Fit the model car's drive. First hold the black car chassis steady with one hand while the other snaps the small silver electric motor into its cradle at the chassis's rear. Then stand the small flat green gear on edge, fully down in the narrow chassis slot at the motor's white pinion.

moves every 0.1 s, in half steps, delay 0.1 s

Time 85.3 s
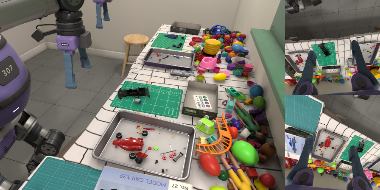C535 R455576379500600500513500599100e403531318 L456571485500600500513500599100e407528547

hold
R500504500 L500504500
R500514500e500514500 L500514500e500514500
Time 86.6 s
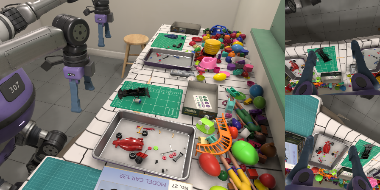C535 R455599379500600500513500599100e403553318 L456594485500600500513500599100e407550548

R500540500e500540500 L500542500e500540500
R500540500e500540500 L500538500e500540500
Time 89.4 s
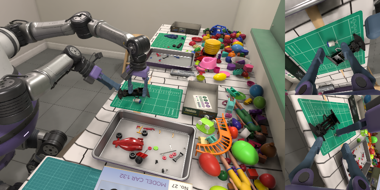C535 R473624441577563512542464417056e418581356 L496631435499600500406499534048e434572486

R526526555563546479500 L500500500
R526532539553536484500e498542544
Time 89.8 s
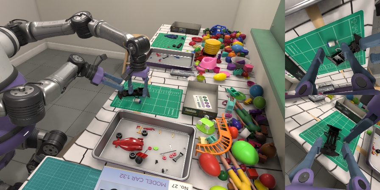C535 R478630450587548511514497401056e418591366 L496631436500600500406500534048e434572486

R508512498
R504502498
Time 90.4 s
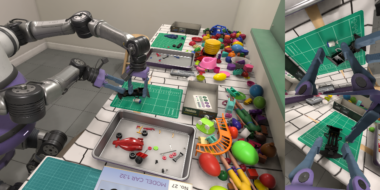C535 R479631450588547511512500401056e418591366 L496631435500600500406500534048e434572486

R510508498e500490506 L498514502500498500500
R512514498e500488506 L498524504
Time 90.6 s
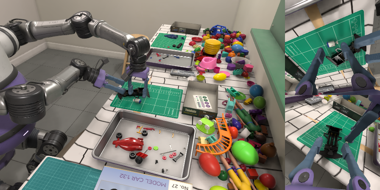C535 R480632450588547510511500401056e418590367 L496632436500600500406500534048e434572487

R510520496500502500500e500490508 L498528502
R506520498e500500508 L500526502
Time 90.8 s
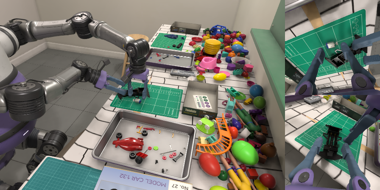C535 R481634449588547509511500401056e418589368 L496635436500600500406500534048e434574487

R502514500 L500518500
L500508500500500498500
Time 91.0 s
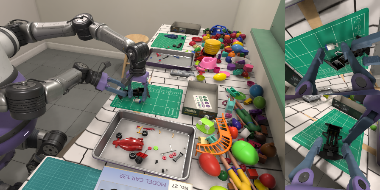C535 R482636449588547509510500401056e418590368 L496638436500600500406500534048e434575487

hold
hold
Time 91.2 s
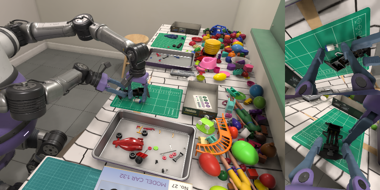C535 R481636449588547509510500401056e418590368 L495638436500600500406500534048e434575488

R500502500500500500470 L500500500500500500482
hold
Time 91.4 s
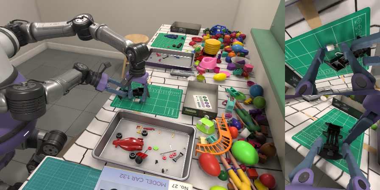C535 R481636449588547509510500401056e418590368 L495638436500600500406500534048e434575488

hold
hold
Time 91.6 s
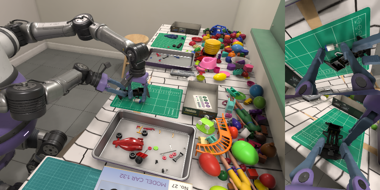C535 R481636449588547509510500401044e418590368 L495638436500600500406500534032e434575488

hold
hold
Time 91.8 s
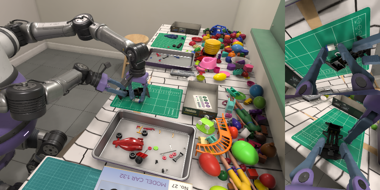C535 R481636449588547509510500401044e418590368 L495638436500600500406500534031e434575488

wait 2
L502490502
L502476504500506500500
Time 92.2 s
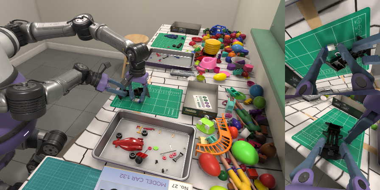C535 R481636449588547509510500401044e418590368 L496637436500600500406500534031e434575488

L504462512500526500500
L507458524500544500500
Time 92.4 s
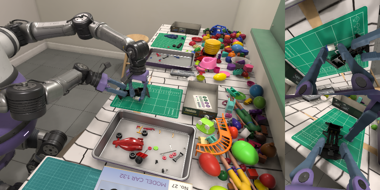C535 R481636449588547509510500401044e418590368 L496633437500600500409500542031e434573488

L509470530500558500500
L511488530500568500500
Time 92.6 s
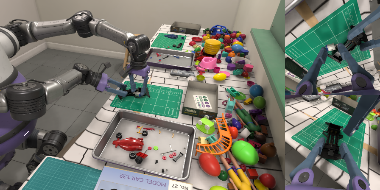C535 R481636449588547509510500401044e418590368 L497629441501600500420501560031e434572491

L511500530500572500500
L511502532502572500500
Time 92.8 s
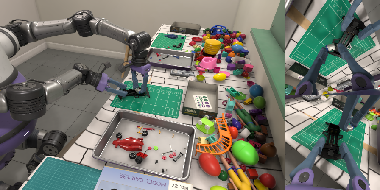C535 R481636449588547509510500401044e418590368 L498629444500600499439501580031e434572492

L511502532502570500500
L509504530500566500500e501498516
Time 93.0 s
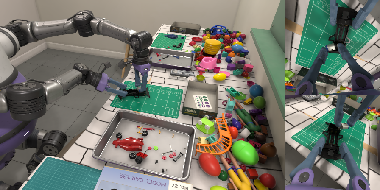C535 R481636449588547509510500401044e418590368 L500629447500600500463500593031e434573494

L507508524500550500500
L507510516500530500500
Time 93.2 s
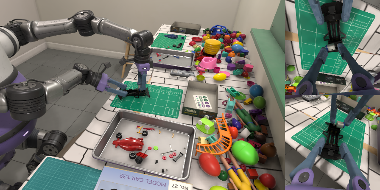C535 R481636449588547509510500401044e418590368 L500630450500600500482500598031e434573496

R500500500 L504510508
L502504504500504500500
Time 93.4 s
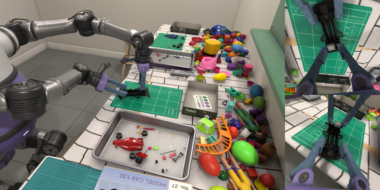C535 R481636449588547509510500401044e418590368 L501631451500600500488500599031e434573496

hold
hold
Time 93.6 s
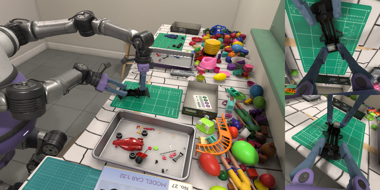C535 R481636449588547509510500401044e418590368 L501631451500600500489500599031e434573496

L500504500502498500500
L498508500502496500500
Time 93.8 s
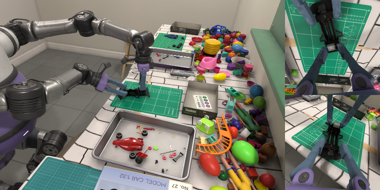C535 R481636449588547509510500401044e418590368 L501632451500600500488500599031e434574496

L498512500
L500512502
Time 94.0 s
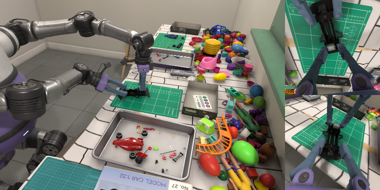C535 R481636449588547509510500401044e418590368 L501633451500600501487499599031e434574496

L500510502
L500508500
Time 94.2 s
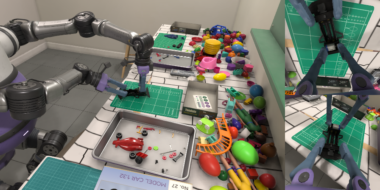C535 R481636449588547509510500401044e418590368 L501634452500600501487500599031e434575496

L500506500
hold
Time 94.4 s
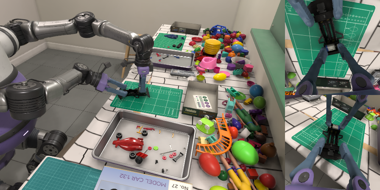C535 R481636449588547509510500401044e418590368 L501635452500600501487499599031e434575496

hold
hold
L500500500500500500508
